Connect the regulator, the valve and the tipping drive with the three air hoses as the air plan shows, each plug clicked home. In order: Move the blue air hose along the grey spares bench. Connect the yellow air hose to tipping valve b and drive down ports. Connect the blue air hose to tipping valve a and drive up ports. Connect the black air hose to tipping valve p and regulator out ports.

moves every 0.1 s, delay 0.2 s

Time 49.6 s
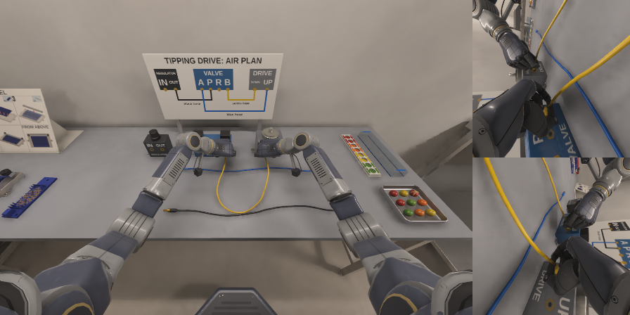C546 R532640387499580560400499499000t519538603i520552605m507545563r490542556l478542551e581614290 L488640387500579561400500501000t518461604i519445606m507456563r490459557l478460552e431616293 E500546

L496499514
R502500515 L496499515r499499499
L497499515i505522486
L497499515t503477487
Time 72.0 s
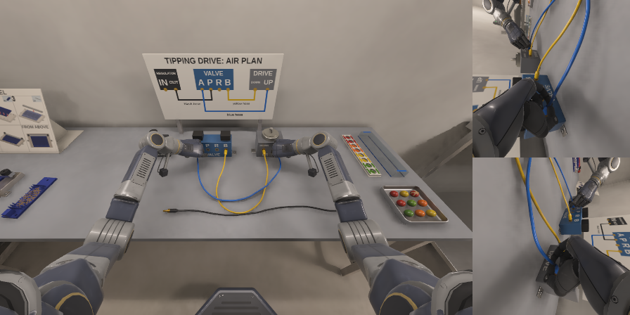C546 R548640387500579561400500499000t519537604i520552605m507545563r490543556l478542551e582617286 L457641387500579561400500500000t518460603i520445605m507455562r490457556l478458551e420617286 E500546

R501498496 L499498495
Rt502517490i504485490m500500502r500499502l501499501 Lt502484491i503516490m500501503r500501502l500501501
R500498496t500504498i500500498m499500504r500497504l501498505 L500498495t501498498i500502497m500502507r500502506l500501503
R500497493t499493502i498511501m499498508r500498508 L500498493t500508502i499492501m500500508r500501506l501503506
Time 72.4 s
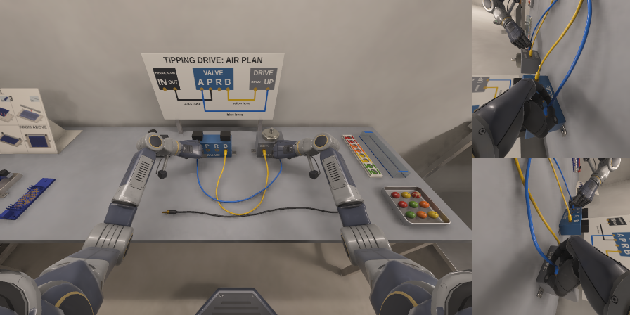C546 R548640383500579561400500500000t518537605i519552606m507545563r490543556l478542551e582618282 L457640384500579561400500500000t518461604i519445607m507455562r490457556l478458551e419618283 E500546

R500496491t499497501i499507501m500499509r500499507 L500497490t500506502i499495501m500500509r500501508l501502507
R500493489t500490502i499512501 L500493488t500512503i499490500
R501488490t500495500i499505500m500501503r500500502l500500502 L500488490t500506500i499495500r500501503
R500481493t500494500i499506500m500500502r500500501 L500481493t500506501i499494500r500501501
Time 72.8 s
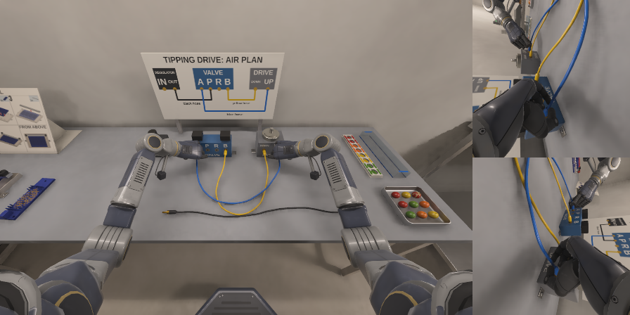C546 R548639381500579561400500500002t517534606i518560607m506543570r490540563l479540556e582619281 L457639381500579561400500500003t518466606i518439607m507456571r490459562l479461557e419619281 E500546

R500475496r500500501 L500475495t500502499
R500474497m500500501l500500502 L500474497
R500477497t500499500 L500478498
R500486498 L500486498
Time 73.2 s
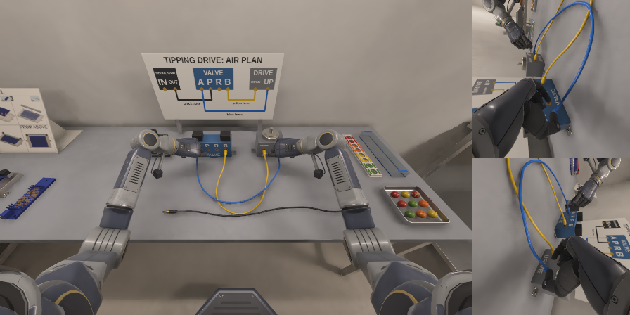C546 R548632379500579561400500500012t517527607i517567608m507543574r490540566l479540558e584618281 L457632379500579561400500500014t518473607i517433608m507456574r490460566l479461559e418618281 E500546

Rl500499501
hold
R500500499
R501500498500501500500l501500500 L500499498
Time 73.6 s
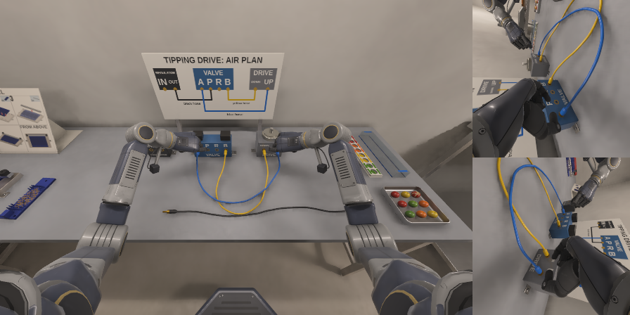C546 R548626378500579561400500500014t517527607i517568608m506544575r490540566l478539560e585616283 L456626379500579561400500500014t518473606i517432608m507456574r490460566l479461559e417617283 E500546

R505499494500504500500 L499498494501496500500
R510497490501508499500 L498498489501492501500
R515496485501512499500 L497497483501487501500e499511484
R520496480501515499500 L496496478501483501500
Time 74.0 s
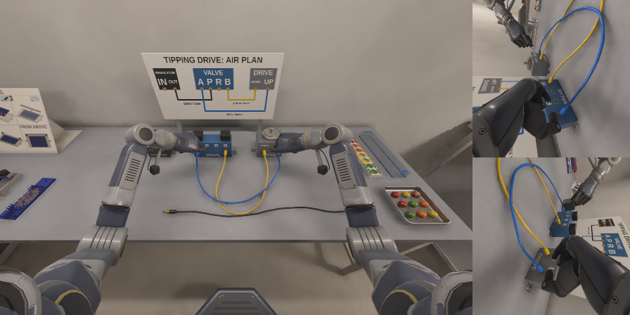C546 R550626377503579561400500504014t517527607i517568608m506544575r490540566l479539560e585617281 L456626377497579562400500496014t518473606i517432608m507456574r490460566l479461559e417617282 E500546

R525496476501519498500 L495496474501480502500
R529497473501522498500 L494497472501478502500
R530498472501524498500 L494497471501477502500
R531499472501524498500 L494498471501477502500
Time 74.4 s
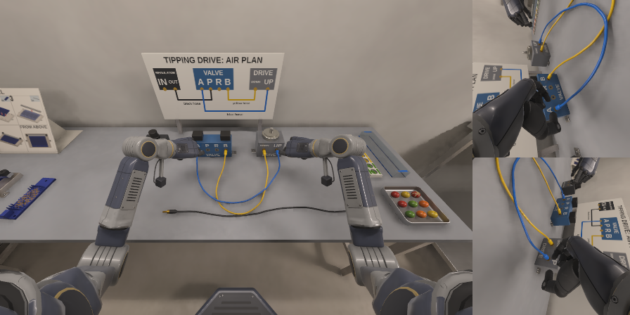C546 R560624368520578560404502529014t517527607i517568608m506544575r490540566l479539560e585623272 L453624368479578560405498470014t518473606i517432608m507456574r490460566l479461559e418624273 E500546

R531500472501524498500 L494500471501476502500
R532501471502524498500 L493502472501476503500
R532503471502524497500 L493504472501477503500
R532505472501524497500 L494506471501477502500
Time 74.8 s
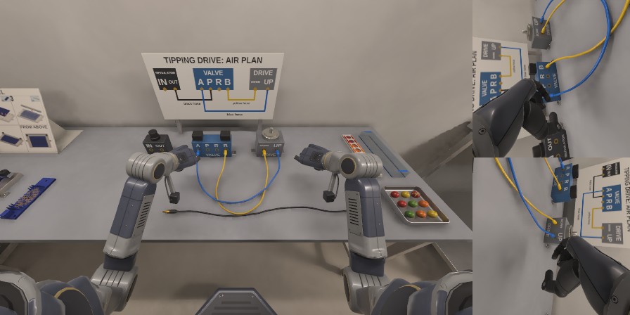C546 R574624356541576550421503561014t517527607i517568608m506544575r490540566l479539560e579631260 L450624355458576550421497439014t518473606i517432608m507456574r490460566l479461559e425631263 E500546

R532507472501524498500 L494508471501476502500
R532509472501524498500 L493509471501476503500
R533512471501524497500 L493512471501477503500
R533514471501524497500 L493514471501477503500
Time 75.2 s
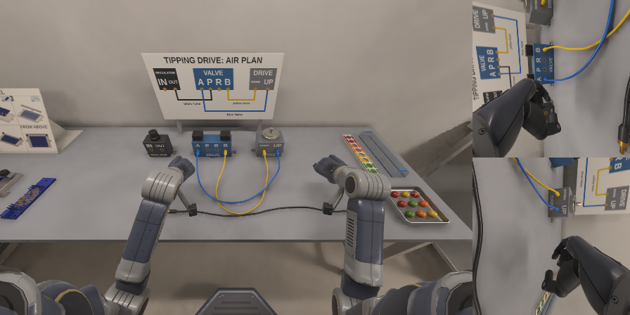C546 R589627343559573534447503585014t517527607i517568608m506544575r490540566l479539560e570636250 L446627342441574533447497415014t518473606i517432608m507456574r490460566l479461559e434636254 E500546

R531516472501523498500 L493516471501477503500
R529516474501521498500 L493517473501478502500
R525515478501518498500 L494517476501481502500
R520513482500515498500 L495516480501485502500
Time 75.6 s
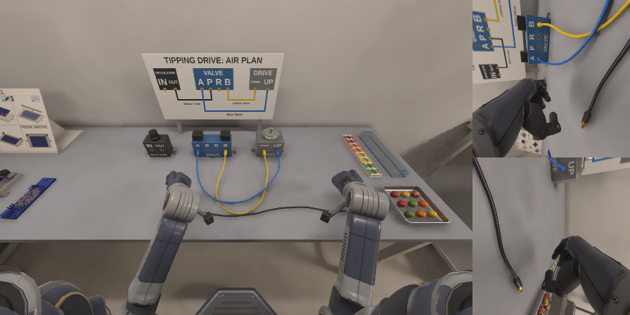C546 R603633331569571512480503598014t517527607i517568608m506544575r490540566l479539560e559638241 L443633329431571512479497402014t518473606i517432608m507456574r490460566l479461559e441638244 E500546

R514510487500510499500 L496512486500489502500
R510507491500506499500 L497508490500493501500
R505504495500504499500 L498504495500496500500
L499501498
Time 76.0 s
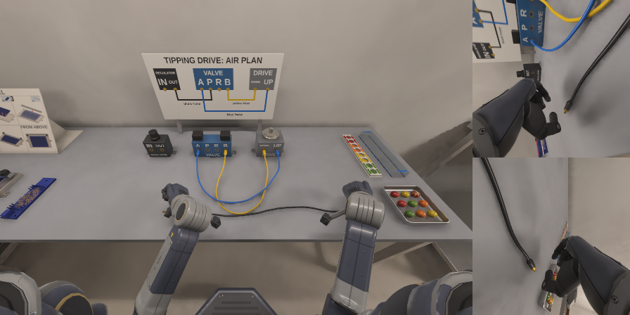C546 R612638323571570499499502600014t517527607i517568608m506544575r490540566l479539560e553639237 L441639322428569499500498400014t518473606i517432608m507456574r490460566l479461559e445638237 E500546

hold
hold
hold
hold
R496508497501499500500 L500509498
